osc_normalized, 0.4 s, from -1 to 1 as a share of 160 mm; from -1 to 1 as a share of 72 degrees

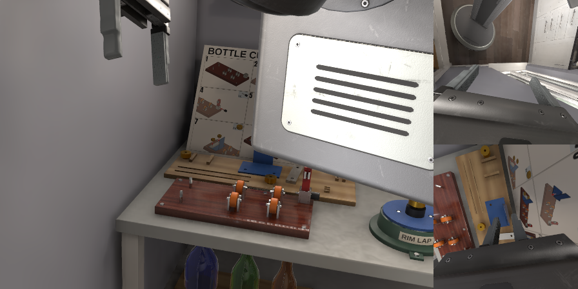R 515 -516 986, 30 14 -94, 41 -91 -1, 25. L 394 46 1222, -42 34 -84, -19 88 44, 110. Camera -72 497 1358, 56 -75 -35, -79 -61 5

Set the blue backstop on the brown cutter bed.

[0.008, 0.001, -0.008, 0.000, 0.000, 0.000, 0.54, 0.000, 0.000, 0.000, 0.000, 0.000, 0.000, -1.00]
